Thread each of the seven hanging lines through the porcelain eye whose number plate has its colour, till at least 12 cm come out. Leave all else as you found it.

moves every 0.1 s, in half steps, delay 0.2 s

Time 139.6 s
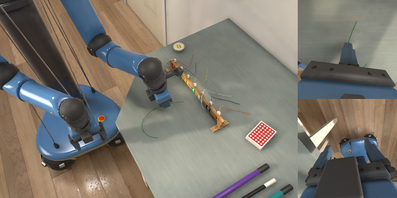C555 R429720357500600500408500461094e361665399 L503707388521597507534500406000e439675440

L518490525505488490500
L509496512
hold
L500500500502500499500
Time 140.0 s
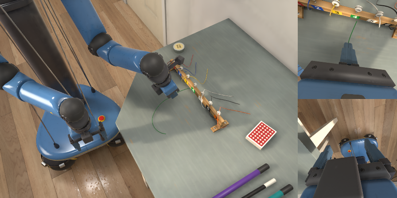C555 R429720357500600500408500461094e361665399 L509704396529594515547500412000e440675441

hold
hold
L510498505500494500500
L521496509500490500500
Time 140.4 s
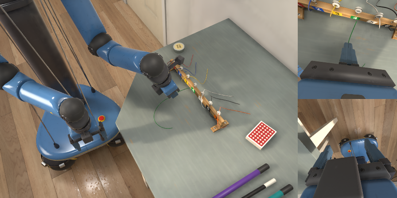C555 R429720357500600500408500461094e361665399 L509704396530594516548500412000e440675441

L521496509500492500500
L515498507
L515500505
L516500509501502497500
